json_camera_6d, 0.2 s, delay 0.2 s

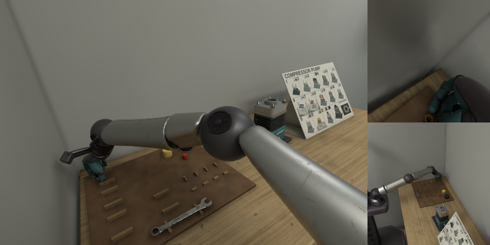R -307 205 634, 6 93 36, -80 -17 58, 8, tips 17 31 106, 18 64 108, 6 44 74, -10 40 66, -22 39 59. Base. Camera 417, -9 -91 -40
{"arm": {"position": [-0.307, 0.205, 0.634], "rotation": [-0.602, 0.327, -0.728, -0.796, -0.173, 0.580], "gripper": 0.008, "thumb": [0.017, 0.031, 0.106], "index": [0.018, 0.064, 0.108], "middle": [0.006, 0.044, 0.074], "ring": [-0.010, 0.040, 0.066], "little": [-0.022, 0.039, 0.059]}, "base": [0.000, 0.000, 0.000]}

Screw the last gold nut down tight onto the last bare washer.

{"arm": {"position": [-0.307, 0.206, 0.634], "rotation": [-0.602, 0.327, -0.728, -0.796, -0.175, 0.580], "gripper": 0.002, "thumb": [0.017, 0.034, 0.107], "index": [0.018, 0.059, 0.108], "middle": [0.006, 0.044, 0.074], "ring": [-0.010, 0.040, 0.065], "little": [-0.021, 0.039, 0.059]}, "base": [0.000, 0.000, 0.000]}
